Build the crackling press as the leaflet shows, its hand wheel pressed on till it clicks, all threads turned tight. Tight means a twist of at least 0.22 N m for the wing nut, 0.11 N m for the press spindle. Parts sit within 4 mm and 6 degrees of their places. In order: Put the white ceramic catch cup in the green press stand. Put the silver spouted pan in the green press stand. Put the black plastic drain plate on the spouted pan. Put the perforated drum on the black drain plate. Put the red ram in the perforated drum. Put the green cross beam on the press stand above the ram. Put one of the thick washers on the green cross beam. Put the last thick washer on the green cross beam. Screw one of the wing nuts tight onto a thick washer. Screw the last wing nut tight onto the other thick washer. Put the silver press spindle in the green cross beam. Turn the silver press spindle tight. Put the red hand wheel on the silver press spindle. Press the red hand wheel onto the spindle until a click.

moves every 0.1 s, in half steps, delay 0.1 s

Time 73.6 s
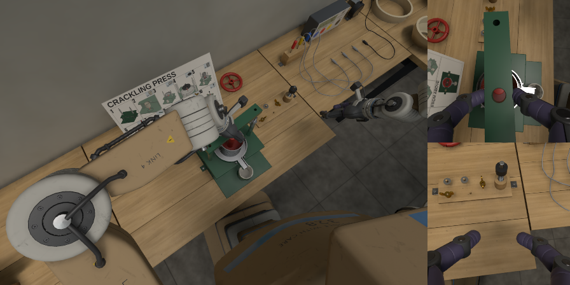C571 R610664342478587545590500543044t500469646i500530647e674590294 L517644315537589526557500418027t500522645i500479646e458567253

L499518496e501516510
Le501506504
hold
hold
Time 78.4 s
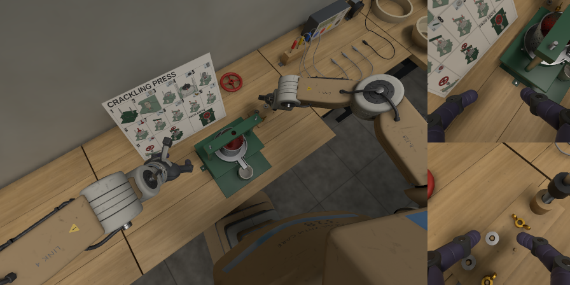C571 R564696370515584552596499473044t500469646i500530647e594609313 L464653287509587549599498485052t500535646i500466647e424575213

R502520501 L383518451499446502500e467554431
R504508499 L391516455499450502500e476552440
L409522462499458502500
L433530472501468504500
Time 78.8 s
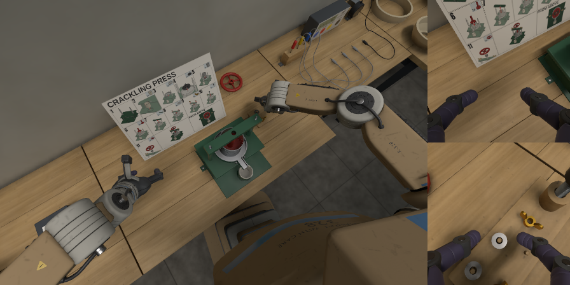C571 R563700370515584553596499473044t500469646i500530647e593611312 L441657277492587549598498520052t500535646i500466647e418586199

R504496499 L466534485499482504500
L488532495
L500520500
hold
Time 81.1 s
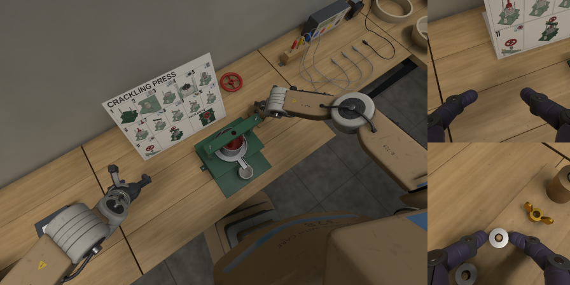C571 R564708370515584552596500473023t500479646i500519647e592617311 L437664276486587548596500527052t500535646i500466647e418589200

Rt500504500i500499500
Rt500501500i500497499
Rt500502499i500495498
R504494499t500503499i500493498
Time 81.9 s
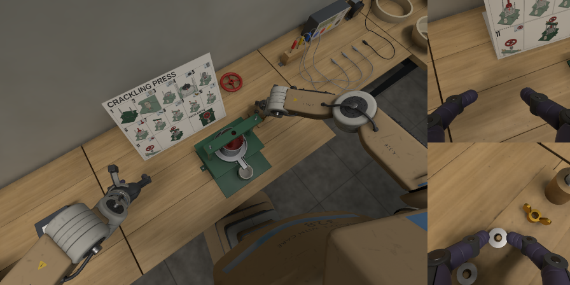C571 R564704370514584552596500473019t500481646i500517647e593614312 L437664276486587548596500527052t500535646i500466647e418589200

R504474499
hold
hold
hold
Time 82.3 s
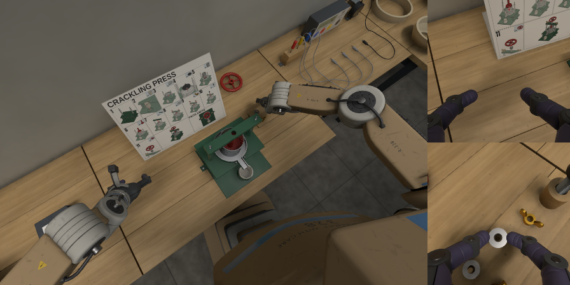C571 R564701370514584552596500473019t500481646i500517647e594611313 L437664276486587548596500528052t500535646i500466647e418589200

R496484493500494500500
R485466486500486500500
R472440477500474500500
R463422467498462501500
R453402462498454501500
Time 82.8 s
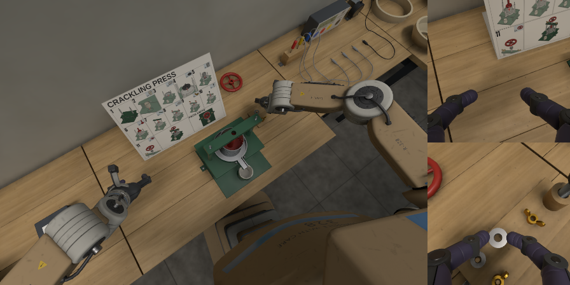C571 R559693367508584554599500485019t500481646i500517647e598602315 L437664276486587548596500527052t500535646i500466647e418589200

R445394456497448503500
R438398447496450501500
R432406439498452501500e500430487
R423418429500454500500
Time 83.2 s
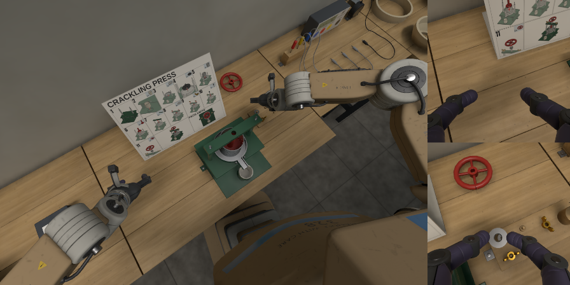C571 R547673357488585552598501520019t500481646i500517647e602587315 L437664276486587548596500528052t500535646i500466647e418589200

R418428422502456499500
R419438416502460499500
R422442415500460500500
R423444408500458500500
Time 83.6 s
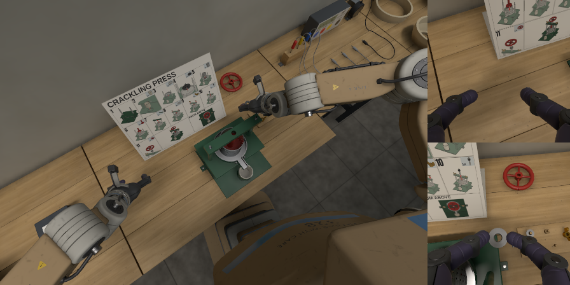C571 R529659341474584547587500549019t500481646i500517647e597578310 L437664276486587548596500528052t500535646i500466647e418589200

R426450405500456500500
R426456399500454500500
R428462398498454501500
R433466401499456502500
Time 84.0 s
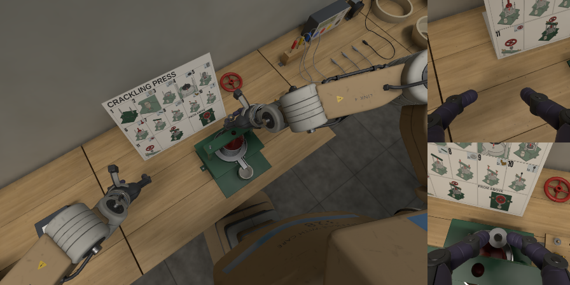C571 R513649321461584537568499573019t500481646i500517647e590572304 L437664276486587548596500527052t500535646i500466647e418589200

R438468406499460502500
R455484426500468500500
R470502448500478500500
R483520472498486501500
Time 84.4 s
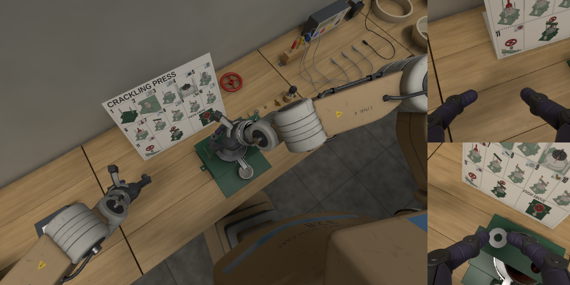C571 R501645303452584525546500589019t500481646i500517647e584571300 L437664276486587548596500527052t500535646i500466647e418589200

R495530489
R504522499
R504506499501500502500
hold
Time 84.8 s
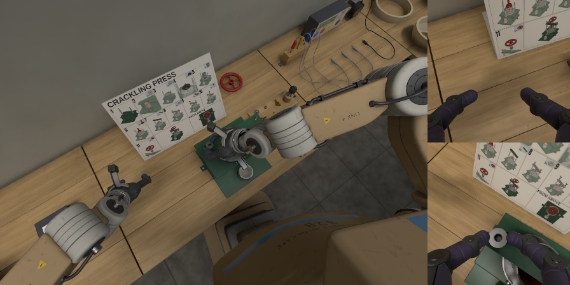C571 R499650302452584523543501590019t500481646i500517647e583574301 L437664276486587548596500527052t500535646i500466647e418589200

hold
R506504498
R506510500 L502496499
R504512499
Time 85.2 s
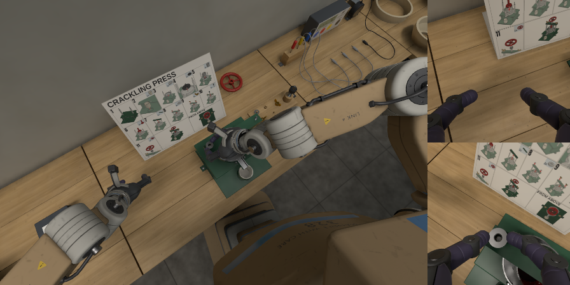C571 R500651302451584523543500590019t500481646i500517647e583575301 L437664276486587548596500528052t500535646i500466647e418589200

R504510499
R503510497
R504508499
hold
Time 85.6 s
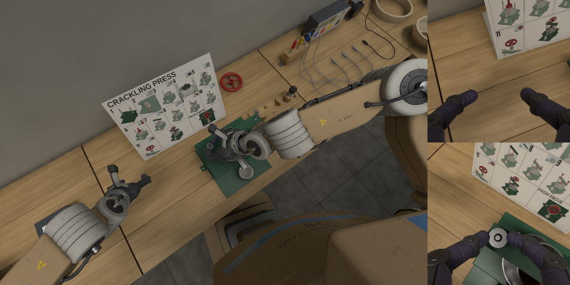C571 R500653302451584523543500590019t500481646i500517647e582576302 L436664276486587548596500528052t500535646i500466647e418589200

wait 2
Rt500502499i500498499
Rt500501500i500499500
Rt500498500i500502500
Rt500495500i500504500
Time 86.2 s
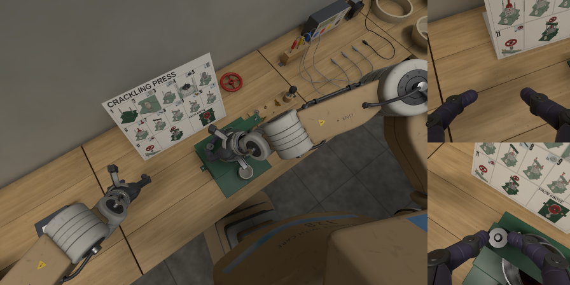C571 R500654302451584523543501590021t500480646i500518647e582576302 L437664276486587548596500527052t500535646i500466647e418589200

Rt500492500i500509500
Rt500494500
Rt500497500i500505500
hold
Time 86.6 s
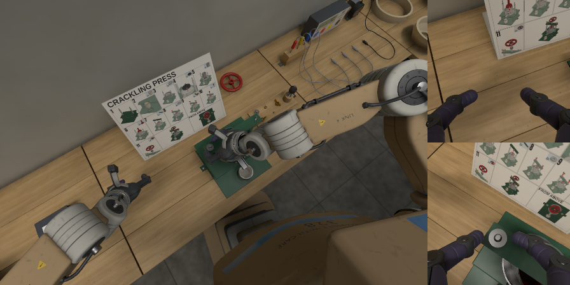C571 R500654302451584523543501590036t500473646i500526647e582576302 L437664276486587548596500527052t500535646i500466647e418589200

R503494497t500497500i500504500
R503478497
R505462503500502500500t500497500
R515456521500504500500
R527464542500508500500
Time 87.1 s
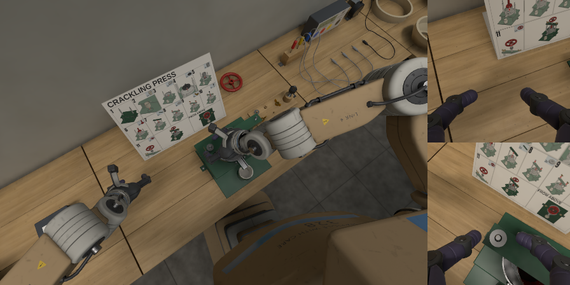C571 R500649302451584523544501590043t500470646i500529647e584573301 L436664276486587548596500527052t500535646i500466647e418589200

R543484573498516501500
R556508598496520499500
R566528610496524499500
R566538610498524499500
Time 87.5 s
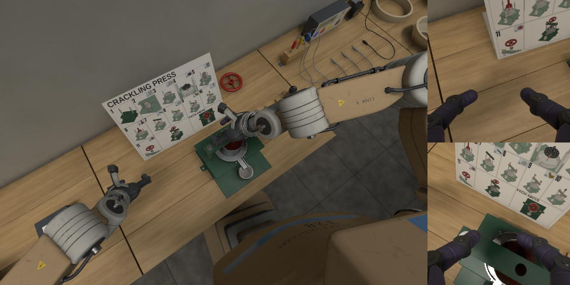C571 R511649322455585528556503583044t500469646i500530647e594574308 L437664276486587548596500527052t500535646i500466647e418589200

R569548607498524499500
R570554600498522499500
R575560597498520499500
R580564593498518499500
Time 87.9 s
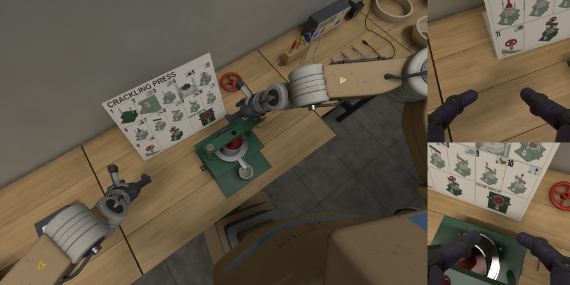C571 R523659341460586532567503574044t500469646i500530647e604583314 L437664276486587548596500527052t500535646i500466647e418589200

R582570580498516501500
R583578567501516502500
R586590550506518500500e546552513
R586596537510520499500e541558511
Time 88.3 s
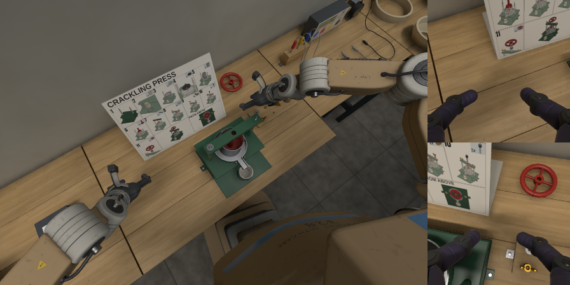C571 R539675357464586535575504566044t500469646i500530647e614593318 L437664276486587548596500527052t500535646i500466647e418589199

R573596522511518501500e531560507 Le499502504
R558594514508516500500
R535574506506510500500
R515550500
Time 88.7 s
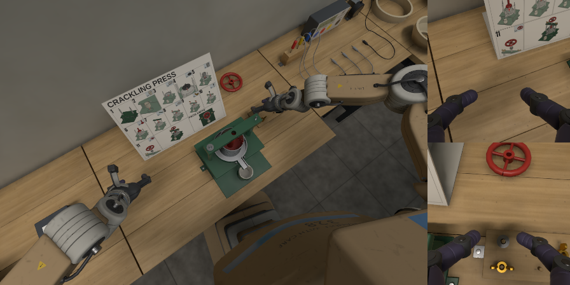C571 R553696362470584545583500556044t500469646i500530647e619604319 L437664276486587548596500527052t500535646i500466647e418590199

R504522499
hold
hold
hold
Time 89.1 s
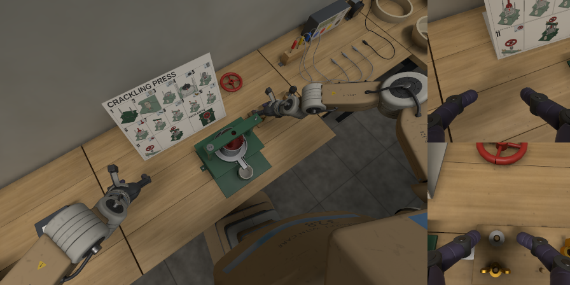C571 R554699362470584545583500556044t500469646i500530647e619607319 L437664276486587548596500527052t500535646i500466647e418590199

hold
hold
R499496498
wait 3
R502508499t500505500i500494500
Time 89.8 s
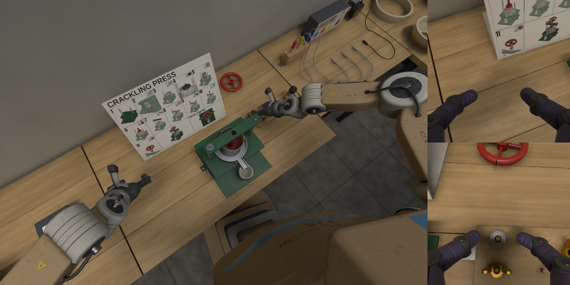C571 R553699362470584545583500556044t500469646i500530647e618606318 L437664276486587548596500527052t500535646i500466647e418590199

R502518499
R501528498t500505500i500494500
R502532499t500506500i500494500
R499530498t500505500i500494500
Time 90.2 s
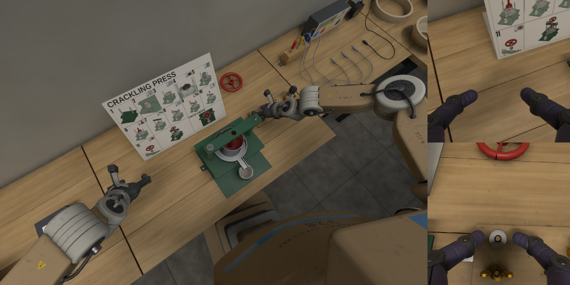C571 R553705362470584545583500556031t500476646i500523647e617610318 L437664276486587548596500527052t500535646i500466647e418590199

R501520498t500506500i500494500
R501510498t500505500i500494500
R504502499t500505500i500494500
Rt500502499i500496498
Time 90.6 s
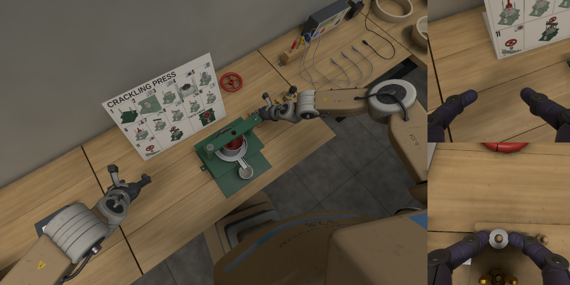C571 R553708362470584546583500556021t500481647i500518648e616613318 L437664276486587548596500527052t500535646i500466647e418590199

Rt500503498i500494497
hold
hold
R502484499
R502472499
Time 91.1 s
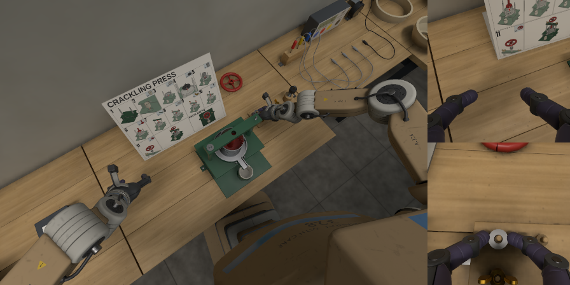C571 R553708362470584545583500556020t500481646i500517646e616612318 L437664276486587548596500527052t500535646i500466647e418590199

R502462499
R501464498498500501500
R502476499
R502490499
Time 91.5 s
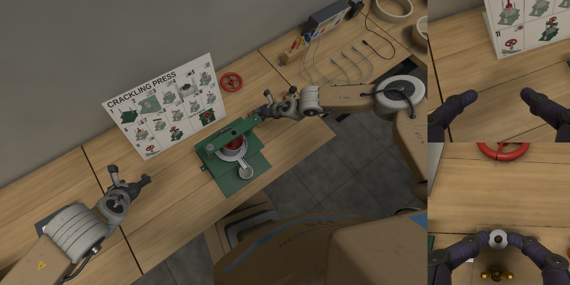C571 R553701362470584545583500556020t500481646i500517646e618608318 L437664276486587548596500527052t500535646i500466647e418590199

R504496499
hold
R501494498
R496480495
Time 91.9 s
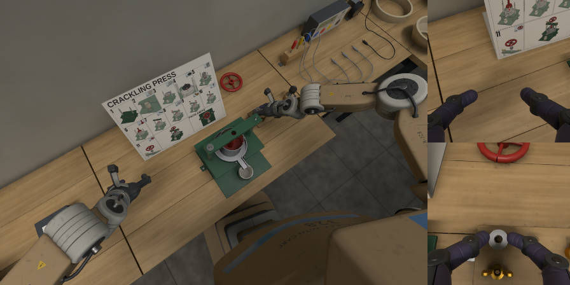C571 R553700362470584545583500556020t500481646i500517646e618608318 L437664276486587548596500527052t500535646i500466647e418590199

R489462493
R480432487
R472406483500502500500
R465384479
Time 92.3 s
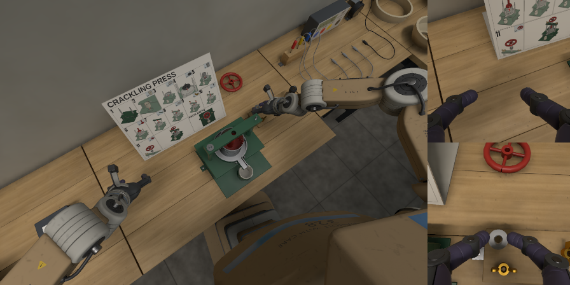C571 R548685360470584545583500555020t500481646i500517646e617600319 L437664276486587548596500528052t500535646i500466647e418590199

R462374476498502499500
R464378463498500499500
R468382447498496501500
R474392426500490500500
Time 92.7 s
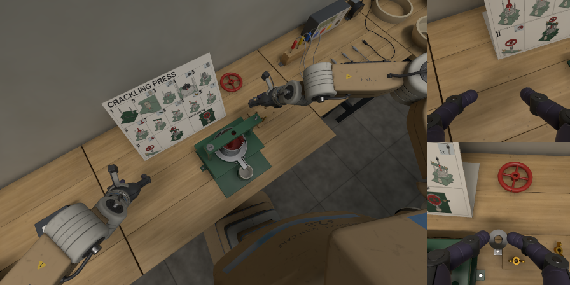C571 R541664353469584544583501556020t500481646i500517646e613585316 L436664276486587548596500528052t500535646i500466647e418590200

R482402411500484500500
R490416405502482499500e503436476
R498432409500482500500e508444477
R503462426499484498500
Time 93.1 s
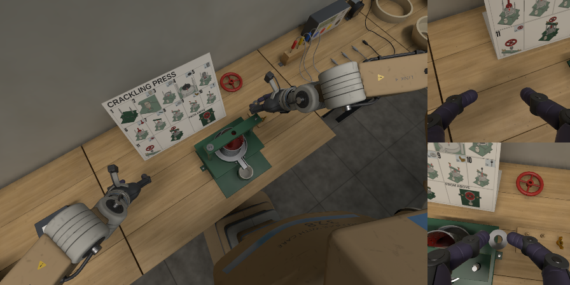C571 R538647335464584542576500565020t500481646i500517646e614572312 L437664276486587548596500527052t500535646i500466647e418590200

R505490446498488499500
R503516470498492499500t500504499i500496499
R503526489
R503520497
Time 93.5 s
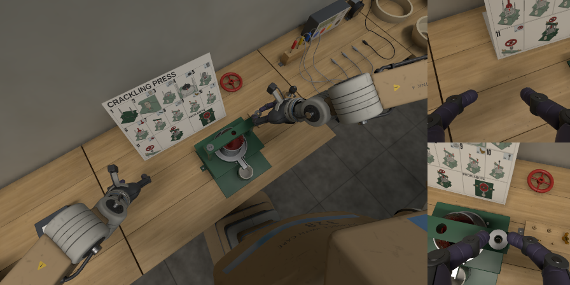C571 R538648328462584539572500570020t500481646i500518646e614572311 L437664276486587548596500527052t500535646i500466647e418590200

R503508497
hold
hold
R504504499
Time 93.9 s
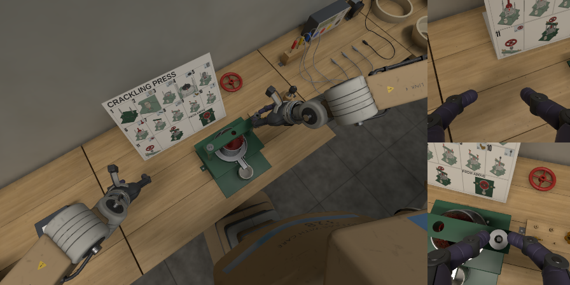C571 R538650328462584539572500570020t500481646i500518646e614572312 L437664276486587548596500527052t500535646i500466647e418590200

R504510499
R504514499
R502514499
R501512498
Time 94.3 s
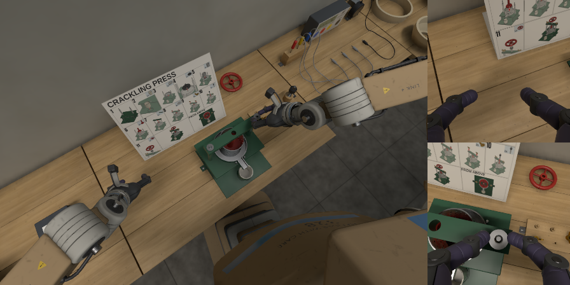C571 R539653328463584539572500570020t500481646i500518646e614574313 L437664276486587548596500527052t500535646i500466647e418590200

R501508498
R503504497
hold
hold
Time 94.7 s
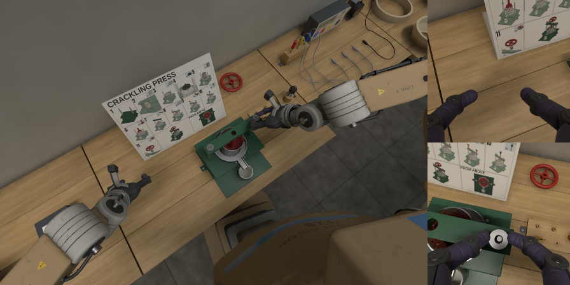C571 R538654328462584539572500570020t500481646i500518647e613575313 L437664276486587548596500527052t500535646i500466647e418590200

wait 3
R504500499
hold
hold
R504498499t500502500i500498500
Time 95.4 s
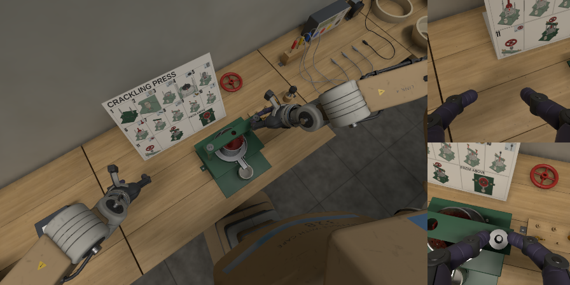C571 R539654328462584539572500570020t500481646i500518646e613575313 L437664276486587548596500527052t500535646i500466647e418590200

Rt500501500i500500501
Rt500498500i500502500
Rt500496500i500504500
Rt500493500i500508500
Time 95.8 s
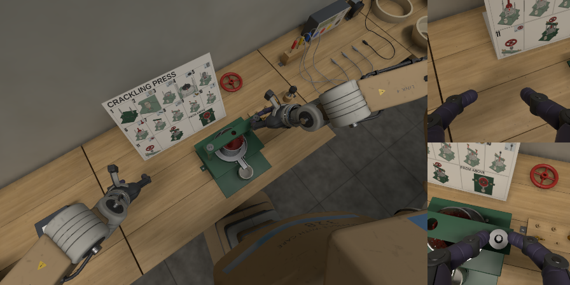C571 R539654328462584539572500570022t500480646i500519647e614575313 L437664276486587548596500527052t500535646i500466647e418590200

Rt500492500i500509500
Rt500492500i500505500
Rt500494500
R501494498t500492500i500504500
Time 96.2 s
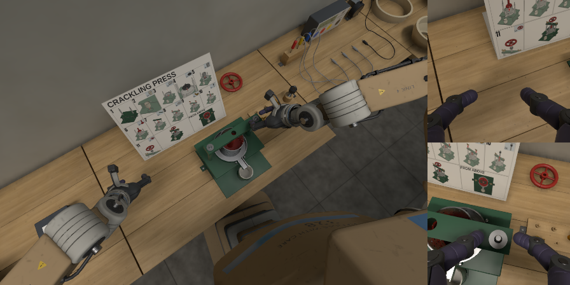C571 R539654328462584539572500570038t500472646i500527647e614575313 L437664276486587548596500527052t500535646i500466647e418590200

R503478497
R506460498500504500500t500498500i500503500
R523454501498518499500t500503500
R543460504495534497500
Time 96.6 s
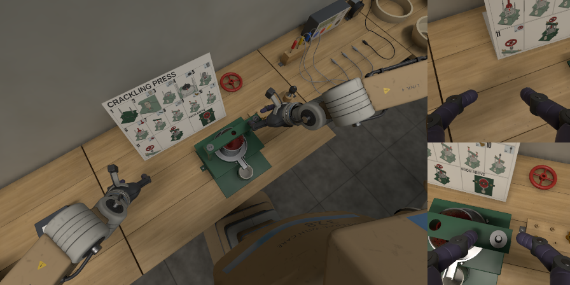C571 R539649328463584539573500568047t500466646i500530647e614571311 L437664276486587548596500527052t500535646i500466647e418590200

R571478508490560495500e492454473
R591498512483582493500e483444465
R603512517481594493500e481448464
R608518520480600496500e489468478
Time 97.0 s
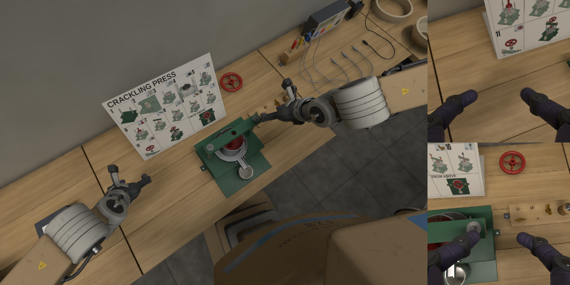C571 R555647330485589543596502529044t500469646i500530647e613561305 L437664276486587548596500528052t500535646i500466647e418590200

R609522522481602499500e502488491
R611524523480604502500e517508507
R609524524481602506500e535522519
R609524522484600509500e551530524
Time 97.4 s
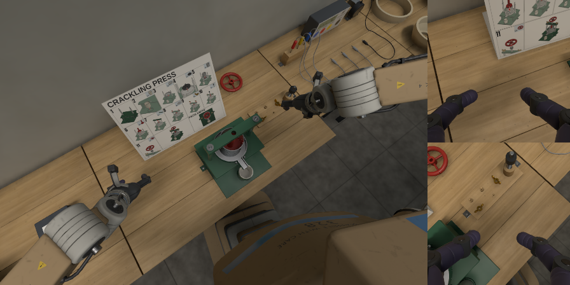C571 R577652335512595530591501459044t500469646i500530647e617561306 L437664276486587548596500527052t500535646i500466647e418590200

R611526521487602512500
R611524521489600514500
R613528523490600516500
R611530523493600519500
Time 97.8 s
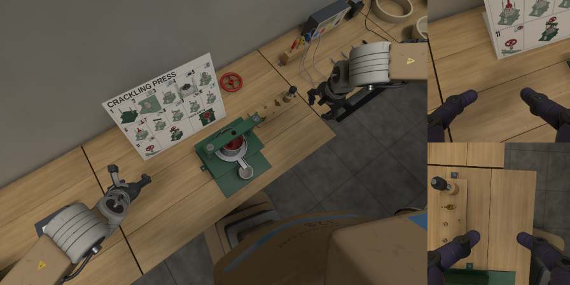C571 R599657339517598509541501409044t500469646i500530647e634569309 L437664276486587548596500527052t500535646i500466647e418590199

R613528521497600520500
R612522519501598518500
R605516515505588515500e588532472
R589514511506572513500
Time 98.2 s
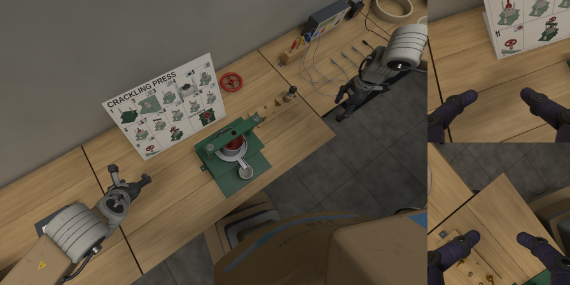C571 R622663343505600498472500404044t500469646i500530647e655578306 L437664276486587548596500527052t500535646i500466647e418590199

R561518507505548509500
R530524503503524503500
R511516501
hold
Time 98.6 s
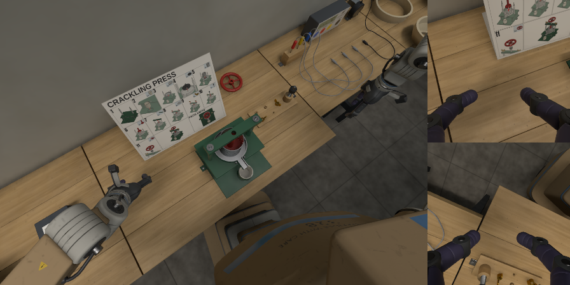C571 R633668345499600500444500417044t500469646i500530647e662582303 L437664276486587548596500528052t500535646i500466647e418590200

R499498498
R499498496500500500500
hold
R499496498 B501499508
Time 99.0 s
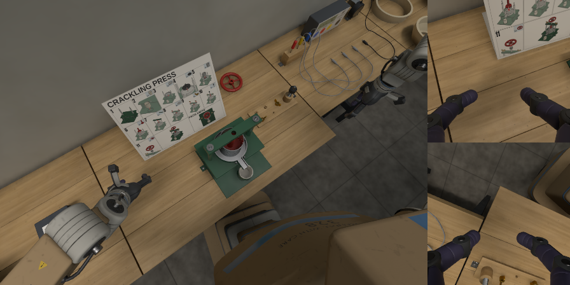C571 R633668345500600500444500417044t500469646i500530647e662582303 L437664276486587548596500527052t500535646i500466647e418590200

B503497523
B506495541
B508493555
B510491566
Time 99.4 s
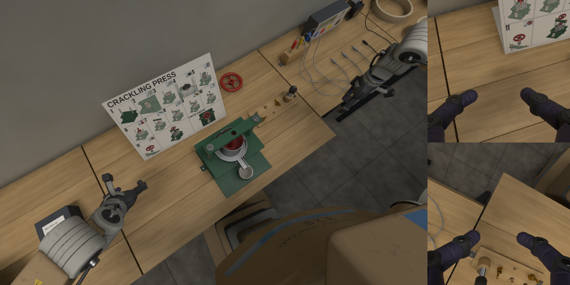C571 R620668355500600500453500412044t500469646i500530647e653582315 L432664266482587546593500537052t500535646i500466647e421590188

B511491572
B511491572
B511491571
B509492562
